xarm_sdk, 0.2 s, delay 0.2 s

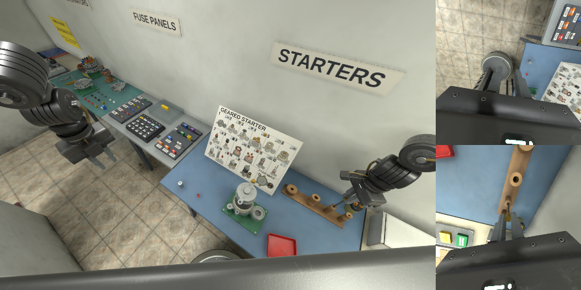R 324 -509 171, 0 1 -100, 99 -16 0, 12. L 421 320 356, 0 0 -100, 72 -69 0, 26. Base. Camera 126 -5 780, 62 -4 -78, -6 -100 0
right.set_servo_cartesian([324.2, -508.7, 171.4, 179.8, -0.4, 81.0])
right.set_gripper_position(93)
left.set_servo_cartesian([420.5, 319.5, 355.9, 179.9, 0.0, 46.1])
left.set_gripper_position(198)
base.move(0.0, 0.0, 0.0)

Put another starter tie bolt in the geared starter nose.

right.set_servo_cartesian([324.8, -506.4, 232.4, 179.8, -0.4, 81.6])
right.set_gripper_position(56)
left.set_servo_cartesian([420.2, 319.9, 355.9, 179.9, 0.0, 46.1])
base.move(-0.2, 0.0, 0.0)
